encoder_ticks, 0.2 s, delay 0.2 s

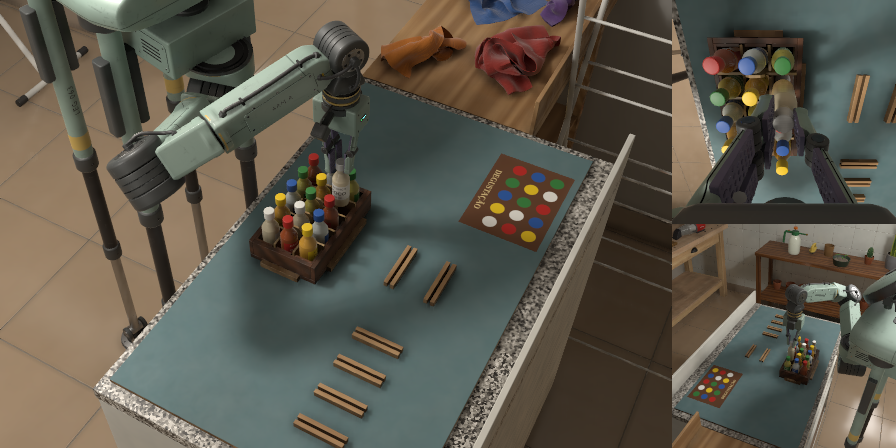R joints 64 107 -53 130 127 -105 -28, 507 32 183, 0 0 -100, 97 25 0, 18. Torso joints 613. Base. Camera 1284 -794 1273, -46 48 -74, 73 69 0
2780,3260,1444,3525,3498,854,1727,18,613,0,0,2048

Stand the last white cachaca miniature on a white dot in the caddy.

2808,3255,1373,3581,3451,924,1715,0,612,0,0,2048
